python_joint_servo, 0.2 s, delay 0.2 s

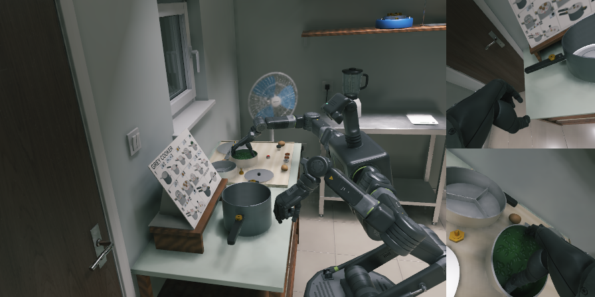R joints 127 85 -111 97 73 -66 37, 502 -532 56, -6 2 -100, 92 -38 -6, 96, tips 16 -11 121, 21 125 111, 4 125 112, -11 124 109, -30 123 86. L joints 124 84 -76 124 86 -92 44, 418 363 203, 0 0 -100, -100 -9 0, 19, tips 15 -23 125, 15 -70 125, 6 -43 75, -10 -40 66, -22 -39 60. Torso joints 157. Base. Camera 604 1409 911, 1 -93 -38, -100 2 -7
right.servo_j([2.215, 1.489, -1.941, 1.689, 1.266, -1.158, 0.648])
right.gripper.move(0.096)
right.move_thumb(0.016, -0.011, 0.121)
right.move_index(0.021, 0.125, 0.111)
right.move_middle(0.004, 0.125, 0.112)
right.move_ring(-0.011, 0.124, 0.109)
right.move_little(-0.030, 0.123, 0.086)
left.servo_j([2.160, 1.462, -1.321, 2.161, 1.499, -1.611, 0.767])
left.gripper.move(0.019)
left.move_thumb(0.015, -0.023, 0.125)
left.move_index(0.015, -0.070, 0.125)
left.move_middle(0.006, -0.043, 0.075)
left.move_ring(-0.010, -0.040, 0.066)
left.move_little(-0.022, -0.039, 0.060)
torso.move(0.157)
base.move(0.000, 0.000, 0.000)

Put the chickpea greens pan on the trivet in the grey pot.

right.servo_j([2.264, 1.471, -1.869, 1.714, 1.311, -1.283, 0.627])
right.move_thumb(0.027, -0.056, 0.082)
right.move_index(0.022, 0.141, 0.097)
right.move_middle(0.002, 0.145, 0.100)
right.move_ring(-0.017, 0.148, 0.090)
right.move_little(-0.030, 0.124, 0.085)
left.servo_j([2.160, 1.463, -1.321, 2.161, 1.499, -1.611, 0.767])
left.move_index(0.015, -0.070, 0.126)
left.move_ring(-0.010, -0.040, 0.067)
left.move_little(-0.021, -0.040, 0.059)
